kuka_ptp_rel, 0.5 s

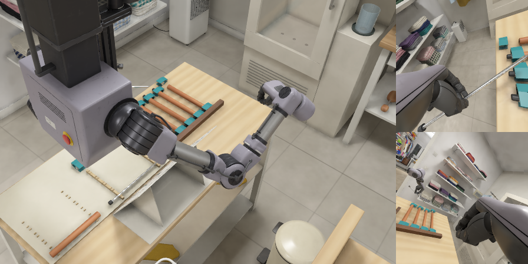R joints 39 27 88 87 -90 -49, 602 -247 1142, 18 47 -87, 30 81 50, 0, tips 14 40 124, 21 50 125, 5 50 124, -12 41 60, -27 39 55. L joints -4 26 105 8 -81 52, 426 438 881, -10 -17 -98, -70 -69 19, 3, tips 15 -38 123, 21 -55 125, 5 -55 124, -12 -42 56, -28 -40 52. Torso joints 533. Base. Camera -481 -858 2231, 53 44 -73, 68 -73 5

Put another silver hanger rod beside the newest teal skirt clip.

R: PTP_REL {A1 -0.10, A2 -0.10, A3 0.13, A4 -0.05, A5 0.07, A6 0.07}
R: GRIP(0.1)
L: PTP_REL {A1 -0.06, A2 0.25, A3 0.01, A4 0.17, A5 0.05, A6 0.07}
L: GRIP(0.0)
SET_base({forward 20.5, left 106.6, turn_left -3.99})
